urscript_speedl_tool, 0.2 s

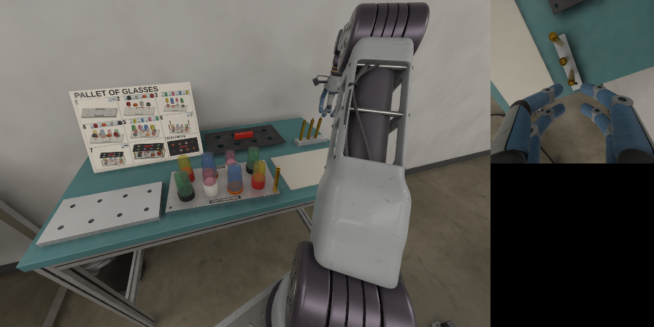R 356 320 743, 0 100 0, 5 0 100, 25, tips 18 -21 146, 18 20 146, -18 21 147, -18 -20 147. Base. Camera 467, 0 64 77, 100 0 0

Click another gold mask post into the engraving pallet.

speedl(in_tool([0.005, -0.005, 0.035, 0.00, 0.00, 0.00]), a=5)
rq_move(213)
set_thumb([0.000, 0.015, 0.000])
set_index([0.000, -0.017, -0.001])
set_middle([0.000, -0.014, -0.001])
set_ring([0.000, 0.012, 0.000])
set_base([0.000, 0.000, 0.00])
